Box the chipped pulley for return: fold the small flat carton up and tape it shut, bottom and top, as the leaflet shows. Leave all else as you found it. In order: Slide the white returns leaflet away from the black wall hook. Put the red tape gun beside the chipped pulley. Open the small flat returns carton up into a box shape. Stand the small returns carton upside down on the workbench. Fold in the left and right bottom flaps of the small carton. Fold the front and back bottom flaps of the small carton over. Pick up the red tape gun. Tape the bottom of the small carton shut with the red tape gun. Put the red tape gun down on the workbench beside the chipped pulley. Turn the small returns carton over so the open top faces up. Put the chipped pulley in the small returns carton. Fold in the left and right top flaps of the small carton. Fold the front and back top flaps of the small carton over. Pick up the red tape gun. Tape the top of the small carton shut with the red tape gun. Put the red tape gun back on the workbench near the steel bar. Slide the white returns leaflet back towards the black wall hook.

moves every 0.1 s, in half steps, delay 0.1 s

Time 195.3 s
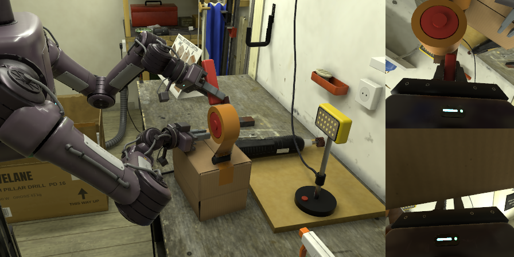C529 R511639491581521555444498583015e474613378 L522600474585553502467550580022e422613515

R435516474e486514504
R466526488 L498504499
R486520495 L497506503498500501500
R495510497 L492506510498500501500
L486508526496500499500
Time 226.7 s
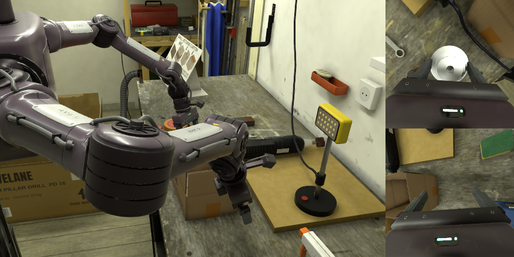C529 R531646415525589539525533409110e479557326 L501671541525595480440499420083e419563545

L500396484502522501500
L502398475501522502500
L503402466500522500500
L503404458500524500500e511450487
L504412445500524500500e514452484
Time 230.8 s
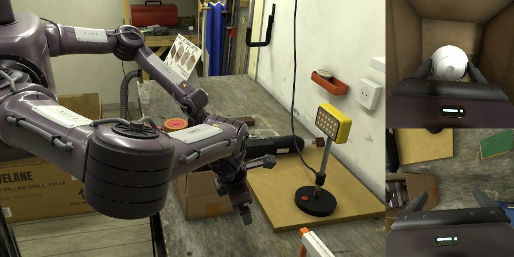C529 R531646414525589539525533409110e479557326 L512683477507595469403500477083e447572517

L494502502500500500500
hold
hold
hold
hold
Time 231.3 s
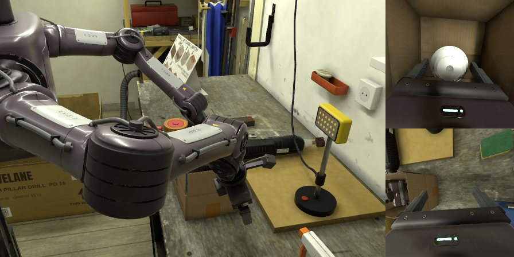C529 R531646414525589539525533409110e479557326 L512685476508595469403500477100e447573516

hold
hold
L496498501
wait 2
L495476503
L495452503
L497424503
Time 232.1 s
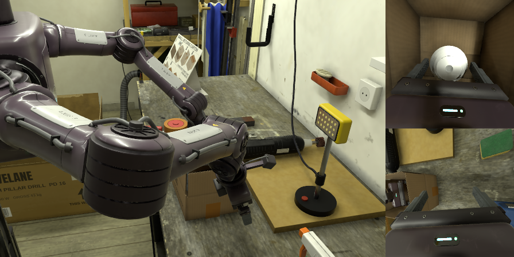C529 R531646414525589539525533409110e480557326 L511682477508595469403500477100e446570519

L497406503
L497394503
L496394501
L497394503
L497394503
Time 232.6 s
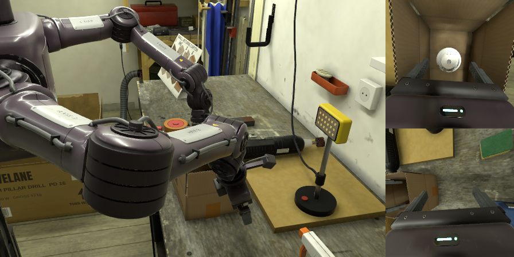C529 R531646415525589539525533409110e479557326 L511656477508595469403500477100e442553525

L494396510
R496498501 L491404521501498502510
L487436547499480502500
L484468572497460505500
L481492586495446505500e457504540
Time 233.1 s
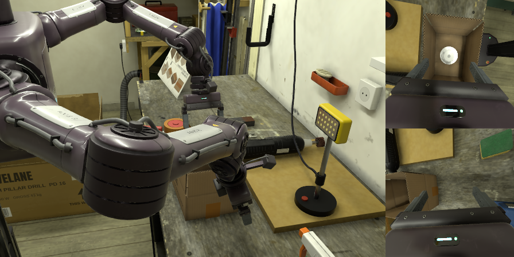C529 R531646414525589539525533409110e479557326 L510633484510595469406499467100e433543533

L483502585493438506500
L484506581491434506500
L484504579491432506500
L484504579489434505500
R496498501 L484504579488434503500
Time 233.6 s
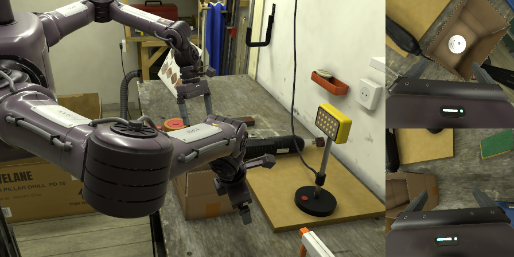C529 R531646415525589539525533409110e479557326 L506633505521594472437491423110e421547543

R491498515 L484504581486434504500
R486498533499502498500 L485508576485436504500
R479498555500504500500 L487530561482436503500
R473498569500506500500 L493548543482438501500
R476498560 L497550521484450502500
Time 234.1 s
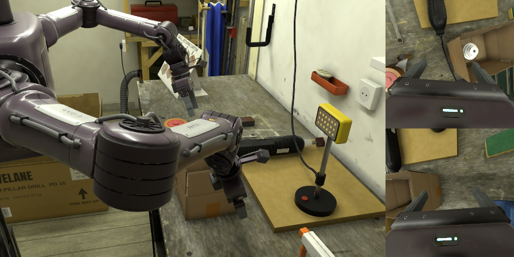C529 R529646421525589538523533408110e483557330 L503637525534591476494477403110e406554550

R482498540500504500500 L500540506488464501500
R490498517 L499520496494482500500
hold
L498496494
hold
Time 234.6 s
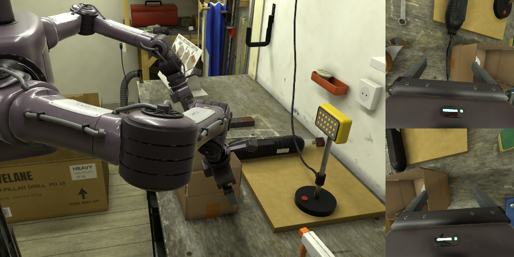C529 R525646432527589537520533408110e487558337 L503646528540589478522467408110e403559551

hold
hold
R500498500
R500498500 L499498496
L499498496
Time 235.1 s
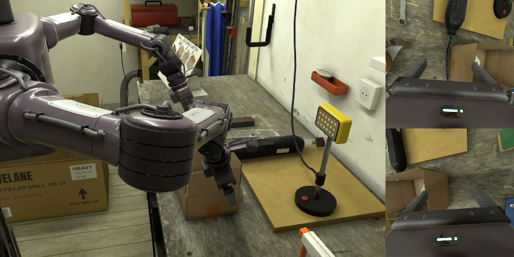C529 R525646431527589537520533408110e487558337 L503646528540589478521468408110e404559551

R498498499
hold
hold
R498512499 L490506494500498500500
R498528499500498500500 L483518492
R497550497500496500500 L486544493500498500500e510508497
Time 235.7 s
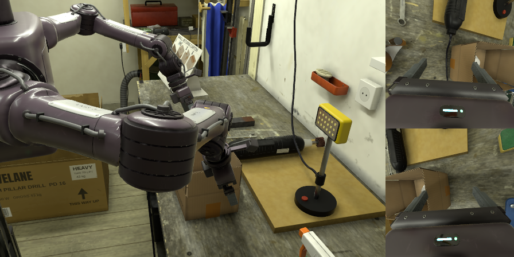C529 R525646432527589538520533408110e487558338 L503646528540589478522468408110e403560551

R498562499e509522518 L495566495500496500500e523522494
R496556507 L501560489e525522491
R495536520 L503542479e525518491
R488514534 L507516463
R483500546 L510502450
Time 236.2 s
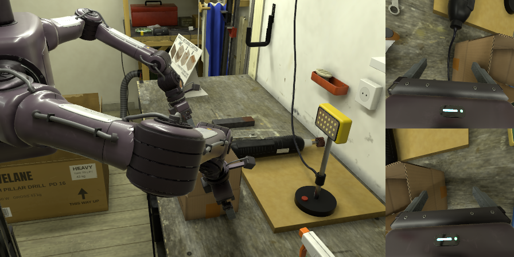C529 R525660434526589538522533408110e489564342 L502660525540589479524468408110e406564550

R481508553 L510508444
R484518556502498499500 L513520439
R486528549498498499500 L511530447502502499500
R488536534491498498500 L508536459509502502500
R492536517482500494500 L502536477520500505500
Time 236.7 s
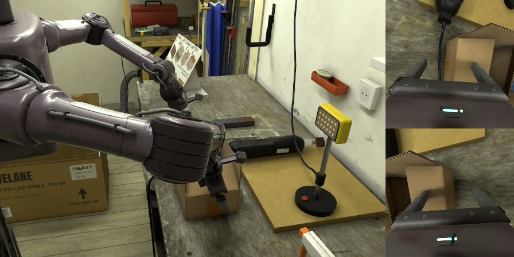C529 R522666447527590535522530407109e494568357 L505666512540590482524470408109e415568546

R495530503473500493500 L499530490529500507500
R498526492469500494500 L497526503531500508500
R502526483469500494500e504500571 L493524512529500509500
R504526476476500494500 L491524521522500507500
R505522472 L491524527514500505500
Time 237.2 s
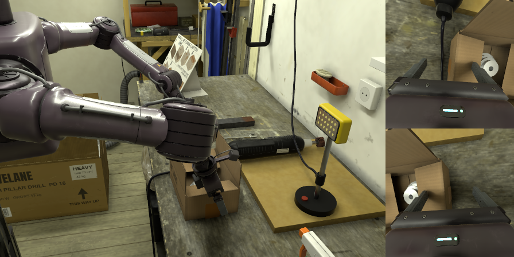C529 R521673447531594516523509403110e496569371 L505673512535594501525492404110e424569542

R506520467494500500500 L489520530
R505516464 L489514530504500501500
R505512464496500499500 L487510530
R504506470 L490504525
R500498492 L495496503
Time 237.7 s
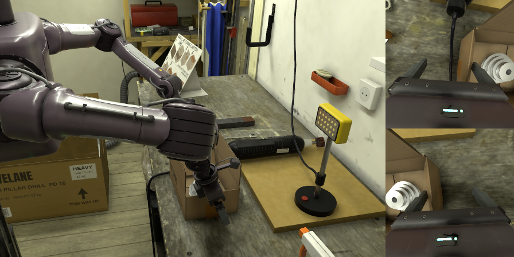C529 R523678440532594511524503403110e495570370 L503678518534594506525498403110e423571542

R494488516 L501486481
R490472534504500501500 L507472463496500499500e514490492
R489462538511500503500 L508462459489500497500e506484498
R491464527520500505500 L506464467480500495500
R493470514529500507500 L504470482471500493500
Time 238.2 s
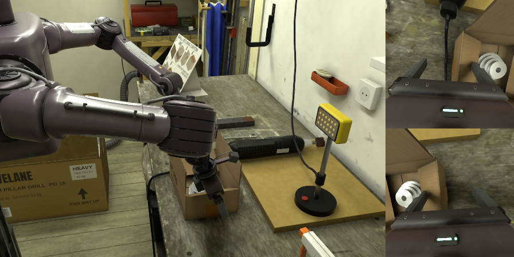C529 R521672447531594516524509403110e496568370 L505672511535594501525492404110e423568542

R496472501533500508500 L498472494469500492500
R500466494531500506500 L498464501471500491500
R499446490518500504500 L497440505482500494500
R499426490506500500460 L496418507493502498460
R500416492502496499460e498456478 L498414507499510498460
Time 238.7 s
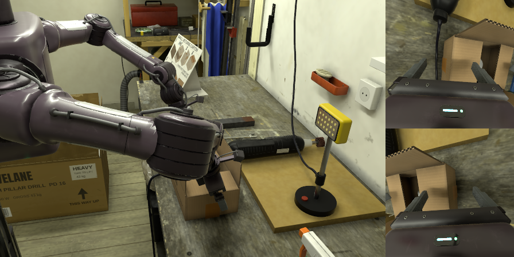C529 R521661447526589537523532408110e493565353 L505660511541589480524469408110e411564548

R497416490501492498460 L499424504501518498460
R487428497502484493500 L506438498503526495500
R476446504503476489500 L512452489504532491500
R466464511505472486460 L522464480503534489460e519482493
R455476518506472484460 L529474476503534489460
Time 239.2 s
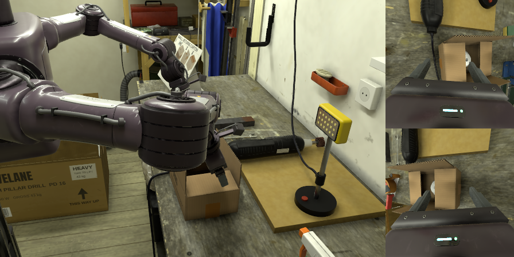C529 R518642447526586543538532413080e491557346 L507643511541587473501470405079e410558549

R450486521506472484460 L534482472503534489460
R448492522506472484460 L534490470503534489460
R448494522506472484460 L535492468505534486460
R448492522506474482470 L535494468504534484460
R448492522506474482500 L533494469502532485466
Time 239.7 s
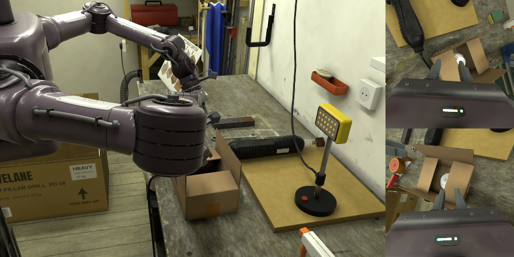C529 R505639453526580554564528428008e490558344 L517640503540584463467475409027e419557545

R448492522506474482500 L533492469502532485500
R448492522505474480500e506502509 L533492469502532485500
R448492522505474480500e507502511 L533494469504532482500
R448494522507476480500e507506511 L536494470503532481500
R448494522507476480500e505510511 L534494470504530482500
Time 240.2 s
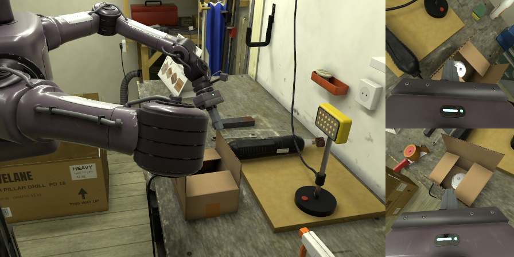C529 R491637460526572565584517448000e491559346 L527638495539579453437485424000e428557539

R448492522507476478500 L534492470502530483500
R450492521505478480500 L534492470501528481500
R459492517504484482500 L526494474502524483500
R470496512503488487500 L518496481501518487500
R483498505502494493500 L508496490
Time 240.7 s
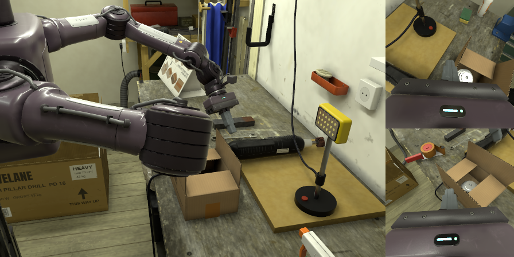C529 R479635465525565572593503464000e492561349 L536637488537574445419497441000e435558533

L499498496501502498500
hold
hold
L498498501
hold
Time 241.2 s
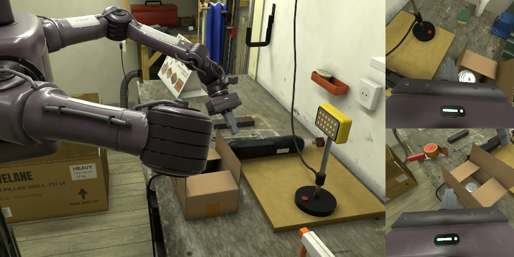C529 R477635466525563573594501467000e492562350 L537637487538573443417500444000e436559532

R499506504 L498504499
R501518512 L498516499
R503538520 L498534499
R508558531 L498552499
R511562534 L498558499
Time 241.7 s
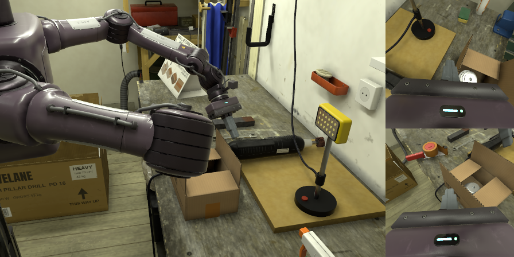C529 R479643471525563573594501467000e494567356 L537644487537573443417500444000e438563530

R508552529 L498550499
R513528519 L489528497
R526502512 L473502493
R537490509e503484503 L462488489
R548492508e503482503 L455490487
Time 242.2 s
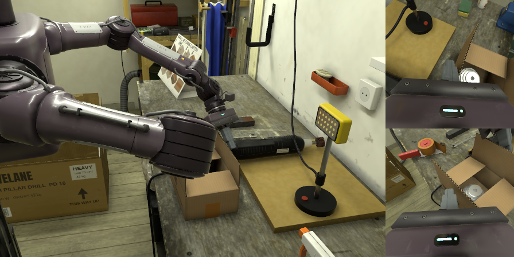C529 R485650476525563573594501466000e494571361 L534651486538573444417500444000e437566531

R551500512 L451498486
R553508513 L446506485
R555514512 L444518482
R562524508 L438532475
R569538509 L431554473
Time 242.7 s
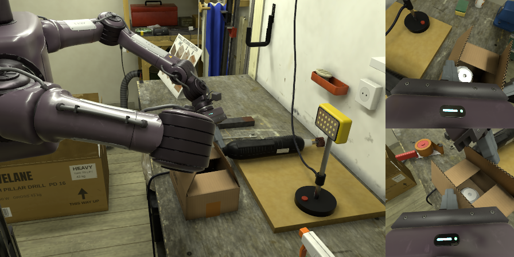C529 R493652479520563575596504471000e495570362 L526650485544572446419505442000e428565539

R575554511 L422574469
R501502504500500500514 L501502504500500500500
R501502504496502501505 L503502505
hold
hold
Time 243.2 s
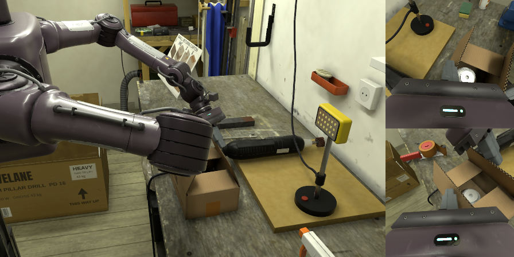C529 R492652480517562576596506474000e494570361 L527650486548570447420509440000e427566539

hold
R490502492 L507504502
R471494485 L529498507
R453478471 L542474512
R447458462498502501540e498474469 L540450512499496504540
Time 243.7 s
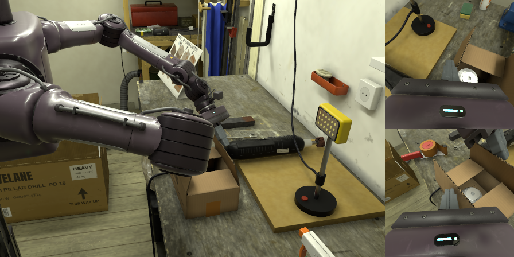C529 R488651478519563576596505472000e494570361 L531649487546571446420507441000e430566538

R455438456496510509540e496460468 L520434513495482514540
R475432451494520518540 L491440519494466524540
R510446450492530525540 L464462528493458529540
R543468451489536530540 L450486538493456529540
R567490457487540530540 L447502543491456529540
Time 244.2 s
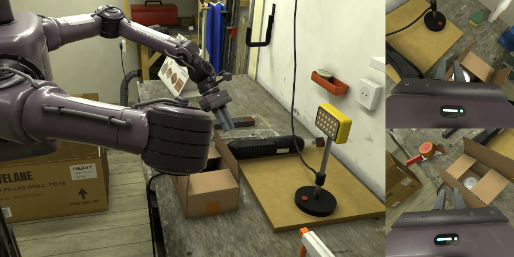C529 R485635464522571567586519453034e492560348 L529636495545578456442488420032e426558540

R581504462487542530540 L449506542491456529540
R581508462489544528540 L447508541493454527540
R579508461488544526540e503482510 L444506539494454524540
R577506461490544523533 L442504538493454522535
R575504462489544521500 L442504538495452520500
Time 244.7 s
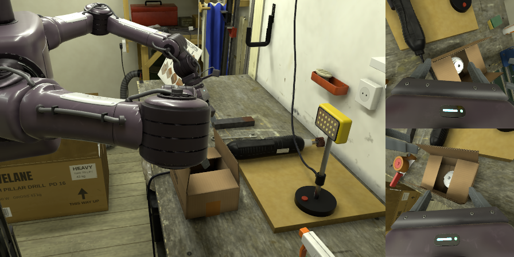C529 R508637454526583549553531421106e492555348 L515638506542585469486472405104e415558547

R575508462491546519500 L444508539495452520500e471494514
R569512465492544517500 L450512536494456518500
R545526476495528512500 L467524523497470513500
R518534489497512505500 L484532508498484507500
R505522495 L496520499499494502500
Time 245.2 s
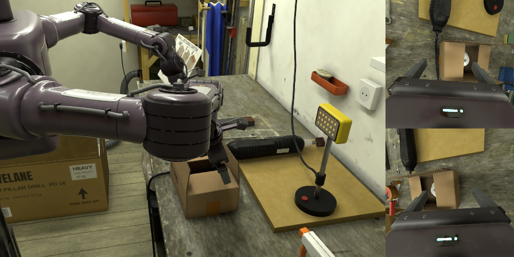C529 R522642447527589536522531407110e493556351 L505642514539590479521469407110e408558550

hold
L497498497
hold
hold
hold
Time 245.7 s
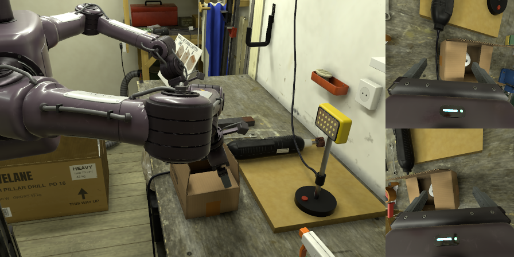C529 R522644447528589536522530407110e493557352 L504644514539590479523469408110e408559550

hold
L499498496
hold
L499498496
hold
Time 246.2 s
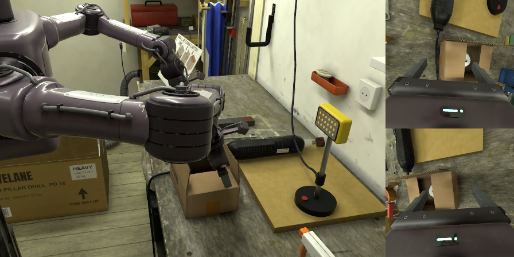C529 R523644447528589536522530407110e493557352 L505644514539590479523469408110e409559550

hold
R499516498 L498514499
R500536500 L495536497500498500500
R501562502500498500500 L495562497
R501580502 L496580499502498499500
R501582502500498500500 L493582498502498499500
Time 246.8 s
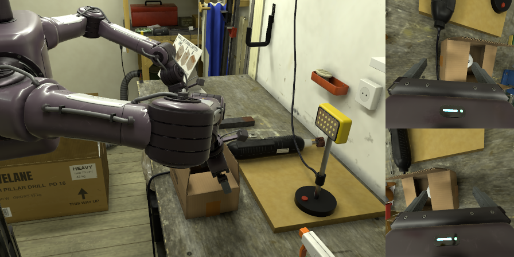C529 R523651447527589536522530407110e493561353 L504652514539590479523469408110e410562549

R499574502498498499500 L493574496502498499500
R497556503491498496500 L497554495511498501500
R497538503480500495500e510510561 L498536492520500505500
R498526499473500493500e509500574 L498524499527500507500e548500477
R500520492471500491500 L495522505531500508500e547496475
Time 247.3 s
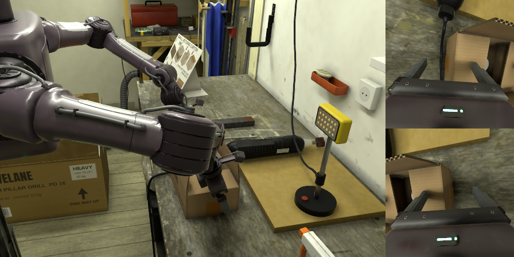C529 R523670449528591529524522406110e495569363 L504670513537592487525477406110e416570546

R504520482471500493500 L493522514529500507500e543502474
R504522476476500494500 L491524521524500506500
R505520472484502496500 L492520523516500504500
R505518472 L491516521
R505514474 L491514519
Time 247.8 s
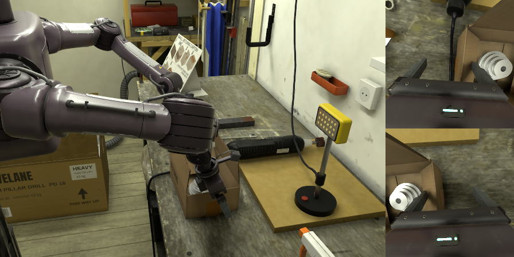C529 R524675445534594509525500403110e495570375 L503676517532594508526499403110e424570541

R504512474 L491512521
R505510474 L491508521
R504508474 L491506521
R503504481 L493504514
hold
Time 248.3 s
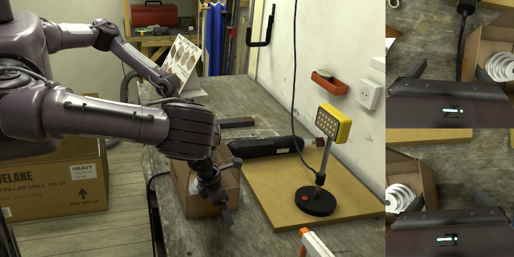C529 R525677441534594509525501403110e495570371 L501678522532594507525499403110e421571543

R501504481496500499500
hold
hold
hold
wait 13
R498498499 L498496492
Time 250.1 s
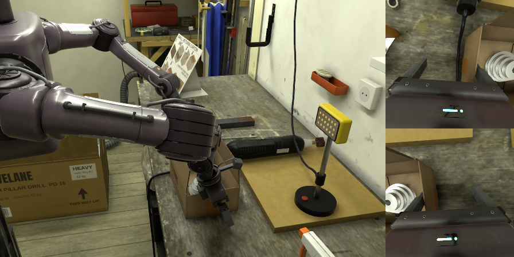C529 R525678440534594510525501403110e495570371 L502678522532594507525498403110e421571543

R493492514 L502490477
R490478532502500501500 L510476458498500499500
R487466538511500503500 L511464456489500497500
R489464530522500505500 L506462467478500495500
R492468517529500507500 L501468481471500493500
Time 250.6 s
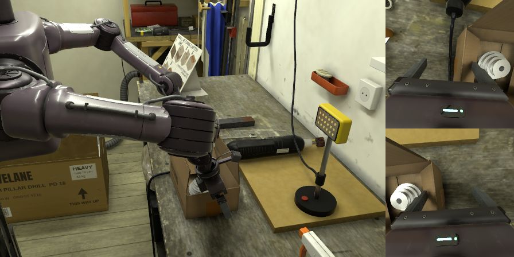C529 R524673447532594514524506403110e495569371 L504673514533594502526493404110e421569543

R497470503531498508500 L500470492469500492500
R499466496529498507500 L499464498471500491500
R501450496519500503500e494482454 L499450504482500494500
R501434496e498466478 L499436504493500498500
R499428496502500501500 L499428502e491466506
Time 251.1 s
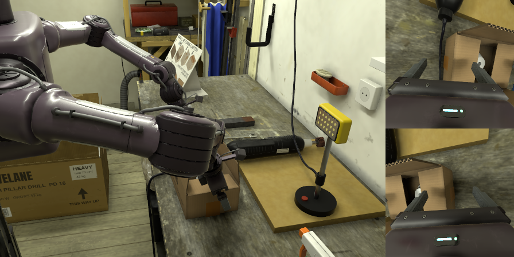C529 R523662448528590535524529407110e494565356 L504662514539590481525470408110e411566548

R497430497 L499430502
R497446497 L498444501500500500500
R499464496 L498464499
R499482496 L499482498
R499494498502500499500
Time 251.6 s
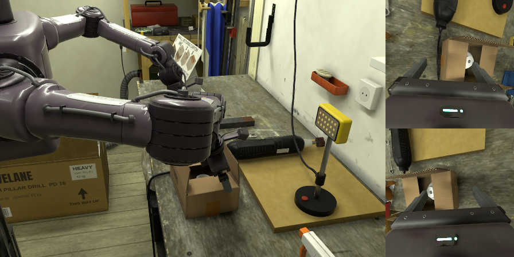C529 R523647448527590535524529407110e493559353 L504648515539590481525470408110e409561550

hold
hold
hold
hold
R497498497 L496498499
R497498497 L496498499
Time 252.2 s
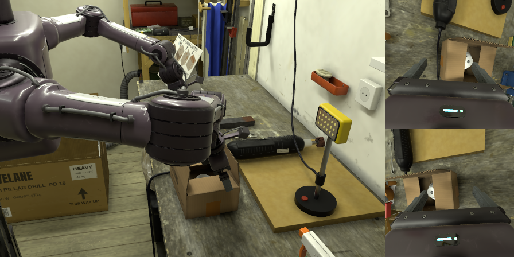C529 R523647448527589536524530408110e493559353 L504648514539590481525470408110e409561550

R497498497
hold
hold
R498484494500498500460 L497484503499504498460
R497470490501494498460 L497470505499512498460
R486462495502484493460 L504462501501522496460
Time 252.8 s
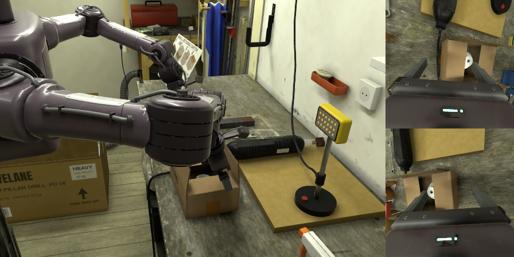C529 R523646447527589536524530408110e493558352 L504647515539590480523469408110e408560550

R475466500503476489500 L513464493504530491500
R461478510505472486500 L524478479503536489500
R453490519505472486500 L532490471503536489460
R450496523504472484500 L537496468503536489460
R448496524506472484500 L537498469503534489460
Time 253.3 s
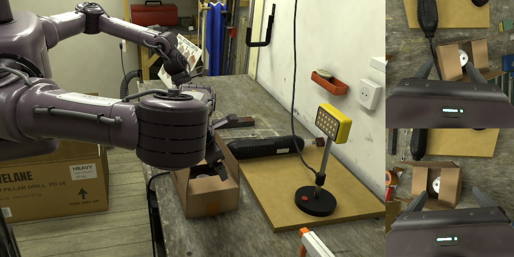C529 R516639449527585545546529416109e491556346 L509640512539587471494471404074e411558549

R448496522506472484460 L536496470503534487460
R447496520506472482460 L533494467502534485460
R446496522506472482460e503502505 L533496467504534484469
R446496522506472482460 L533496469504534484500
R448494524506474482463 L534496470502534483500e540494473
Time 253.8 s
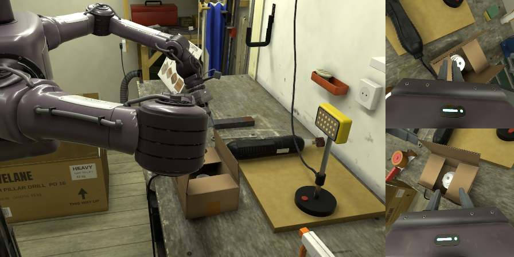C529 R500638456527578557573522436030e491558346 L520639503538583460457478413000e422558543

R448496524505474480500 L536496470502532483500e541498475
R446496522505474480500 L535494468504532482500
R446496522505476480500 L533496467504532482500
R448494522507476478500 L533494469503532481500
R450496521505478478500 L532496471501530481500
